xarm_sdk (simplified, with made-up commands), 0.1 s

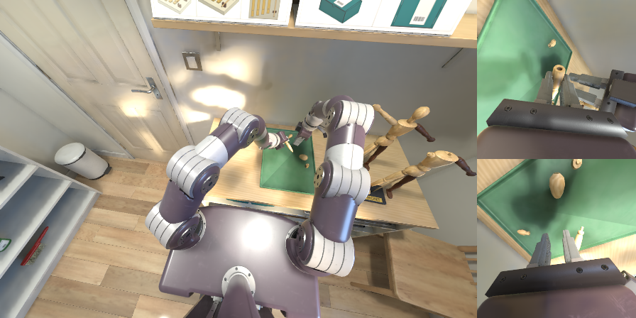R 580 -222 122, 5 13 -99, -97 25 -2, 27. L 568 -153 126, 57 -55 -61, 16 -66 74, 19. Base. Camera 11 9 802, 51 8 -86, 15 -99 0
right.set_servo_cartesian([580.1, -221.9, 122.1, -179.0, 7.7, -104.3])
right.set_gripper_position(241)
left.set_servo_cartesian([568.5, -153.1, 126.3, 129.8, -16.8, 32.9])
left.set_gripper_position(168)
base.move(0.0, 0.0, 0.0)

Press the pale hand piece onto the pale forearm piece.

right.set_servo_cartesian([617.6, -225.7, 108.5, -172.1, -4.3, -84.8])
left.set_servo_cartesian([568.1, -153.2, 126.5, 129.7, -16.8, 32.8])
left.set_gripper_position(3)
base.move(0.0, -0.1, 0.0)
